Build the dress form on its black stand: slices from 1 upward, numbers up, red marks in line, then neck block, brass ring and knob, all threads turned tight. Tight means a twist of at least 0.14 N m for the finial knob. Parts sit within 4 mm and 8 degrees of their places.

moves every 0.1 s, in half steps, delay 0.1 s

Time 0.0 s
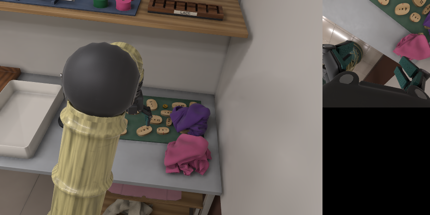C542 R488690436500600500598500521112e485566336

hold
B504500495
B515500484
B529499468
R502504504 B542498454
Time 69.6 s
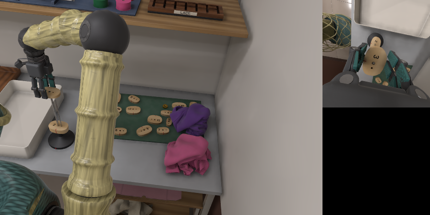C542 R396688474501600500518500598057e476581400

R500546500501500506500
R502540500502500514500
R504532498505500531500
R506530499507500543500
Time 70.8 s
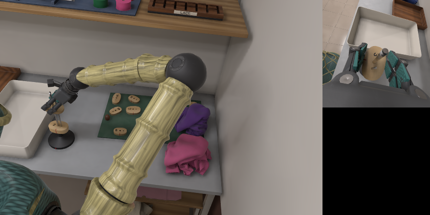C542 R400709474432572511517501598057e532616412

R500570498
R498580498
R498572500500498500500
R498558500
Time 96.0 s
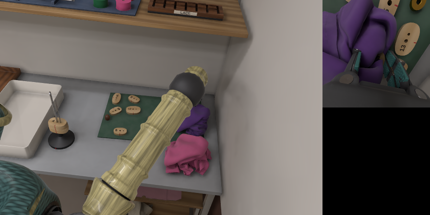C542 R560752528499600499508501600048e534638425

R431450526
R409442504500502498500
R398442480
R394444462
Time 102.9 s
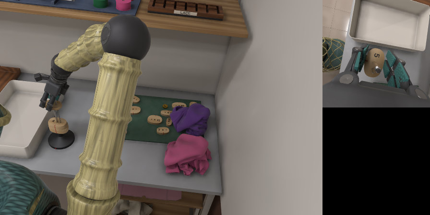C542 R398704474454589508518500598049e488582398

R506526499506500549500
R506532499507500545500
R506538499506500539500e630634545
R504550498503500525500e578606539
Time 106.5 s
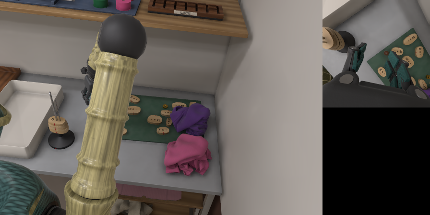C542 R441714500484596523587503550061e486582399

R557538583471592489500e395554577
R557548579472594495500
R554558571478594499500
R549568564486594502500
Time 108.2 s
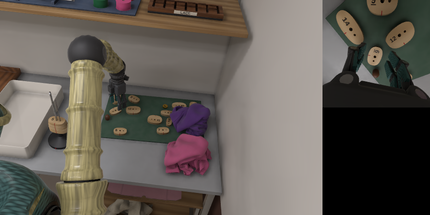C542 R463749529500600500564500423061e455617435

R500530500
R500534500
R500532500
R500522500
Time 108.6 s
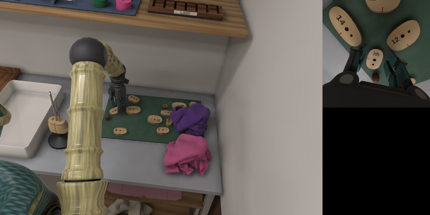C542 R463754529500600500564500423056e455620437

R500512500
hold
hold
hold
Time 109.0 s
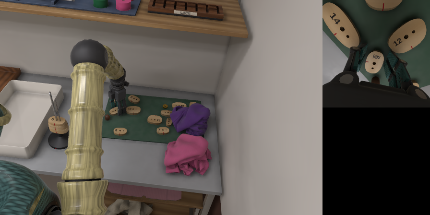C542 R463758529500600500564500423056e455622438

R500500500500500500480
hold
hold
hold
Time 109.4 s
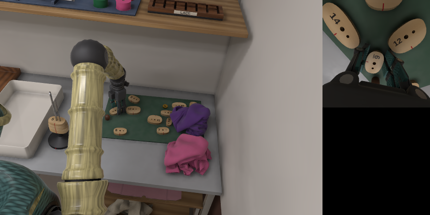C542 R463758529500600500564500423044e455622438

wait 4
R498494500
R498488498
R498470496
R497448492
R492424481500492500500
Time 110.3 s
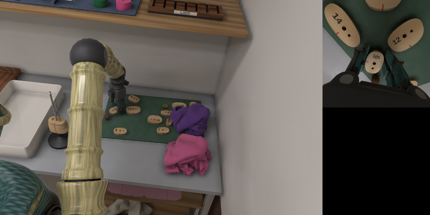C542 R463755529500600500564500423044e455620437

R486408468498478500500
R477400455498456500500
R468404446498432500500
R461408439498416500500
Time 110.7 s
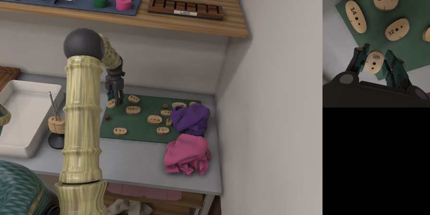C542 R460736522500600500577500436044e456605427

R453412432498406500500
R450416426498402502500
R447422421496402502500
R445424417498400500500e564448433
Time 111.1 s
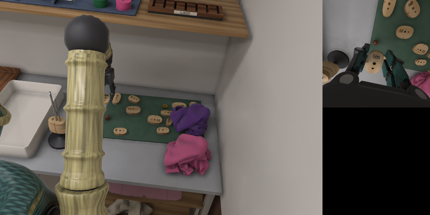C542 R451717508501600501600499498044e464589411

R441426415498400500500
R440428413498402502500
R436430412496402502500
R431432418498410500500
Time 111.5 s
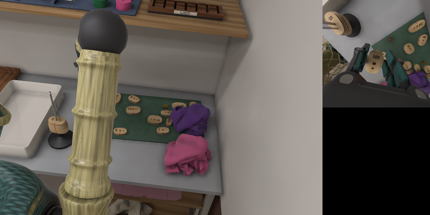C542 R438701489501600500574499567044e477578396

R426434423498420500500
R429440437498442500500
R434452462498466502500
R448468482498484502500
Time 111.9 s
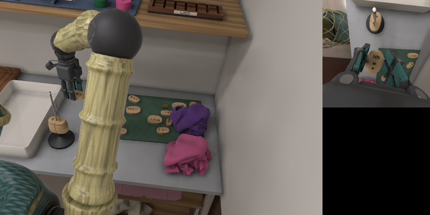C542 R423686473501600501525499597044e484573386

R466484496
R484492500
R494496499
hold
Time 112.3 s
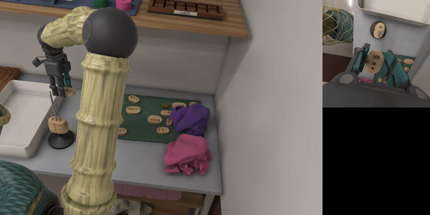C542 R415682471501600500518500598044e482573385

hold
hold
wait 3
R494500501
R484500502
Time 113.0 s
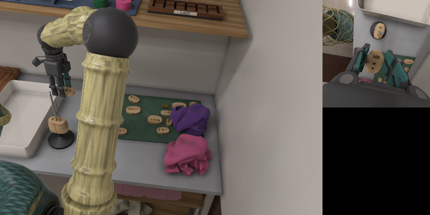C542 R415682471501600500518500598044e482573385

R463500506
R443500510500498500500
R430500510
R432500510
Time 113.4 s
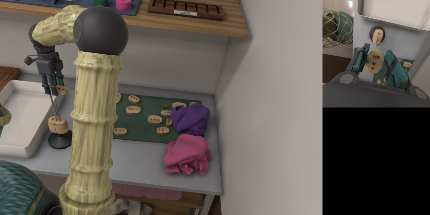C542 R406682473501600499517501598044e476574388

R451504506
R471508503
R488510503
R498514502
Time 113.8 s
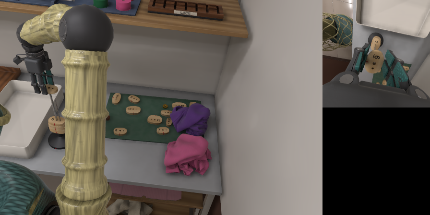C542 R396683474501600499517500598044e468575391

R500516500
R500514498
R500510500
R500508500
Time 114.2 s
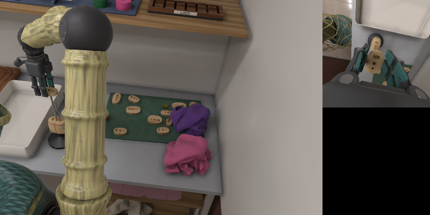C542 R396686474501600500517500598044e467576393

hold
hold
hold
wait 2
R500506500500500500507
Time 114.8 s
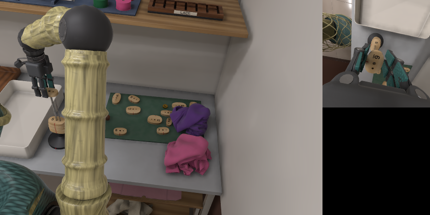C542 R396687474500600500517500598044e467576393

R500512500
R500526500
R500538498
R500544498499500506500
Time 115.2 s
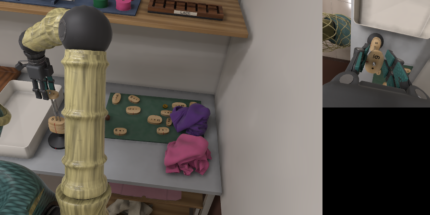C542 R396691474501600500517500598044e466577394

R500540500502500514500
R504534500505500529500
R504528498507500543500
R504524498508500551500
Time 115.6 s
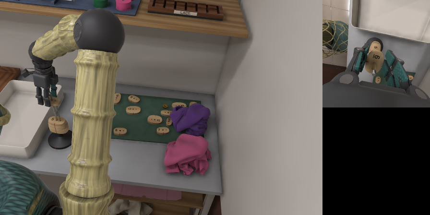C542 R397700474485599502517501599044e473580398

R506522499508500553500
R506520499508500551500
R506522499508500551500
R504526498506498551500
